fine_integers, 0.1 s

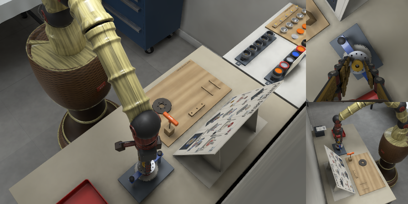R 678 -231 130, 0 0 -100, 77 -64 0, 36. Base. Camera 908 -507 1039, -34 45 -83, 79 61 1
67772,-23071,12976,-28420,-13350,65,3576,0,0,0

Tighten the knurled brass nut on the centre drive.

67700,-23088,12988,-23728,-20562,73,3580,3,-6,0
